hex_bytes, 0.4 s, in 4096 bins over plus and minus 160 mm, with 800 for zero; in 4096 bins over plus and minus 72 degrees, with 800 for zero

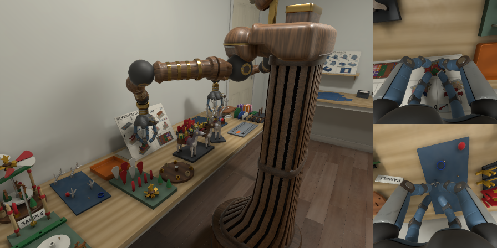R 245 596 1908, 0 100 -1, -100 0 7, 30, tips 0 -24 178, 25 0 179, 0 25 179, -24 0 179. L -266 599 1297, 1 100 0, 4 0 -100, 34, tips 0 27 178, 27 0 179, 0 -26 178, -26 0 179. Base. Camera 711, -1 35 93, 100 2 0

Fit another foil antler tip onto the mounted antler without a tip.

804802956800800800D94800800800800800800800800800800800800800800800800800800D35800800800800800800800800800800800800800800800
